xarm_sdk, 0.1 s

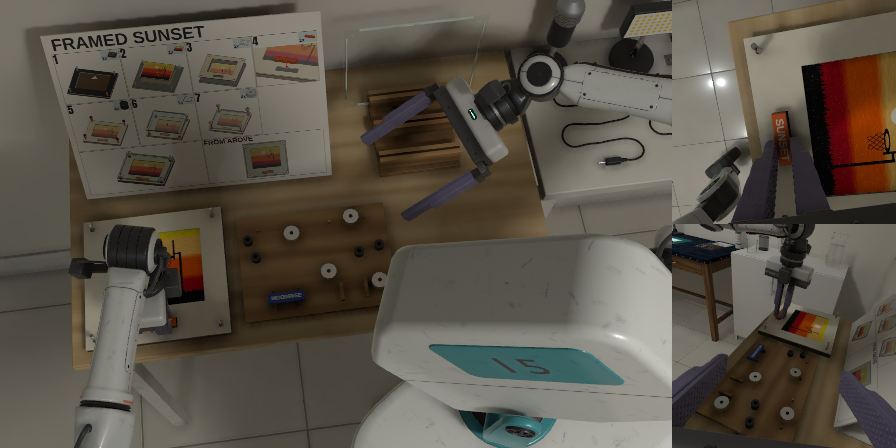R 437 -169 978, 20 88 -44, 98 -22 0, 128. L 505 225 831, -5 8 -100, 87 -49 -8, 15. Base. Camera 41 234 2131, 31 -23 -92, -61 -80 0
right.set_servo_cartesian([436.8, -168.6, 977.9, -179.7, -63.8, 77.1])
right.set_gripper_position(850)
left.set_servo_cartesian([505.1, 225.2, 830.9, -175.2, -2.3, 60.0])
left.set_gripper_position(102)
base.move(0.0, 0.0, 0.0)

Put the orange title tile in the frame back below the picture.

right.set_servo_cartesian([436.7, -168.2, 978.3, -179.7, -63.8, 77.1])
left.set_servo_cartesian([505.9, 224.8, 829.7, -174.4, -2.4, 60.0])
left.set_gripper_position(80)
base.move(-0.2, 0.0, 0.0)
